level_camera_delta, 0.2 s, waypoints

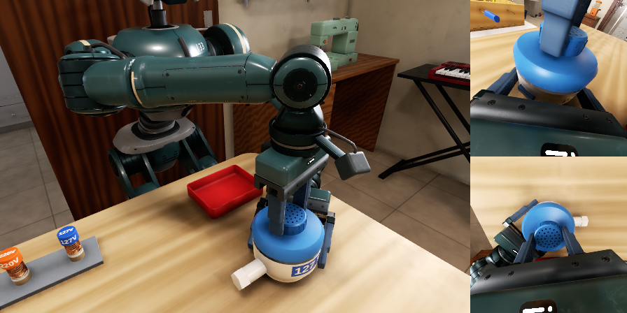R 73 295 320, 0 100 1, -68 0 -73, 51. L 75 376 325, -34 31 -89, -93 1 36, 106. Base. Camera 401, -1 51 86, 100 3 0

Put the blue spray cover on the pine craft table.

R500498500500481499490 L500500500500500500490 B500500500
